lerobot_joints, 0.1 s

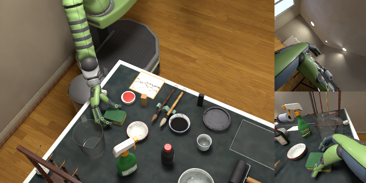R joints 41 24 -14 110 -11 -23 56, 526 -741 792, 67 5 -74, 7 -100 0, 81, tips 15 -7 143, 23 89 144, 6 89 144. L joints -1 20 -4 143 -45 -82 69, 528 66 1044, 28 -96 4, -88 -27 -40, 118, tips 15 27 141, 23 -110 144, 6 -110 144. Torso joints 339. Camera 1052 -1277 2001, -34 47 -82, 86 51 -6
{"right_j1.pos": 41.2, "right_j2.pos": 24.0, "right_j3.pos": -14.3, "right_j4.pos": 110.1, "right_j5.pos": -11.2, "right_j6.pos": -22.7, "right_j7.pos": 55.9, "right_grip.pos": 69, "right_thumb_x.pos": 15.1, "right_thumb_y.pos": -7.4, "right_thumb_z.pos": 143.5, "right_index_x.pos": 23.0, "right_index_y.pos": 89.0, "right_index_z.pos": 143.9, "right_middle_x.pos": 5.9, "right_middle_y.pos": 89.2, "right_middle_z.pos": 143.8, "left_j1.pos": -0.6, "left_j2.pos": 20.4, "left_j3.pos": -3.7, "left_j4.pos": 143.5, "left_j5.pos": -44.8, "left_j6.pos": -82.4, "left_j7.pos": 68.9, "left_grip.pos": 100, "left_thumb_x.pos": 15.1, "left_thumb_y.pos": 27.5, "left_thumb_z.pos": 140.9, "left_index_x.pos": 23.2, "left_index_y.pos": -110.2, "left_index_z.pos": 143.8, "left_middle_x.pos": 6.1, "left_middle_y.pos": -110.3, "left_middle_z.pos": 143.7, "t1.pos": 339.3}

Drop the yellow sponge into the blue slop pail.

{"right_j1.pos": 41.2, "right_j2.pos": 25.0, "right_j3.pos": -14.4, "right_j4.pos": 109.9, "right_j5.pos": -10.9, "right_j6.pos": -23.5, "right_j7.pos": 55.8, "right_grip.pos": 66, "right_thumb_x.pos": 15.1, "right_thumb_y.pos": -6.4, "right_thumb_z.pos": 143.5, "right_index_x.pos": 23.0, "right_index_y.pos": 87.0, "right_index_z.pos": 143.9, "right_middle_x.pos": 5.9, "right_middle_y.pos": 88.2, "right_middle_z.pos": 143.7, "left_j1.pos": -0.6, "left_j2.pos": 20.4, "left_j3.pos": -3.7, "left_j4.pos": 143.5, "left_j5.pos": -44.8, "left_j6.pos": -82.4, "left_j7.pos": 68.9, "left_grip.pos": 100, "left_thumb_x.pos": 15.1, "left_thumb_y.pos": 27.5, "left_thumb_z.pos": 140.9, "left_index_x.pos": 23.2, "left_index_y.pos": -110.2, "left_index_z.pos": 143.8, "left_middle_x.pos": 6.1, "left_middle_y.pos": -110.3, "left_middle_z.pos": 143.7, "t1.pos": 339.3}
